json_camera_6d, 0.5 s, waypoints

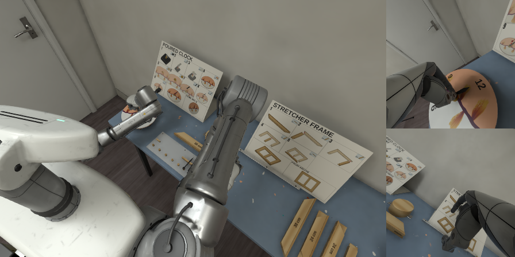R 150 158 877, 33 14 93, 49 -87 -4, 41, tips 12 11 130, 16 90 132, 6 47 80, -11 44 72. L -297 -101 1212, -2 55 84, 83 47 -29, 0, tips 18 -45 133, 18 -56 134, 7 -49 69, -11 -46 62. Base. Camera 1004, -1 -57 -82
{"right": {"position": [0.150, 0.158, 0.877], "rotation": [-0.805, -0.476, 0.354, 0.494, -0.868, -0.043], "gripper": 0.041, "thumb": [0.012, 0.011, 0.130], "index": [0.016, 0.090, 0.132], "middle": [0.006, 0.047, 0.080], "ring": [-0.011, 0.044, 0.072]}, "left": {"position": [-0.297, -0.101, 1.212], "rotation": [0.551, -0.693, 0.466, 0.835, 0.470, -0.287], "gripper": 0.000, "thumb": [0.018, -0.045, 0.133], "index": [0.018, -0.056, 0.134], "middle": [0.007, -0.049, 0.069], "ring": [-0.011, -0.046, 0.062]}, "base": [0.000, 0.000, 0.000]}

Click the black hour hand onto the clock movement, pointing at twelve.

{"right": {"position": [0.149, 0.158, 0.877], "rotation": [-0.805, -0.475, 0.355, 0.494, -0.869, -0.043], "gripper": 0.041, "thumb": [0.012, 0.011, 0.130], "index": [0.017, 0.090, 0.131], "middle": [0.006, 0.047, 0.080], "ring": [-0.011, 0.044, 0.072]}, "left": {"position": [-0.300, -0.100, 1.209], "rotation": [0.548, -0.688, 0.476, 0.836, 0.464, -0.292], "gripper": 0.014, "thumb": [0.015, -0.030, 0.134], "index": [0.015, -0.072, 0.136], "middle": [0.006, -0.047, 0.078], "ring": [-0.011, -0.043, 0.072]}, "base": [0.000, 0.000, 0.000]}
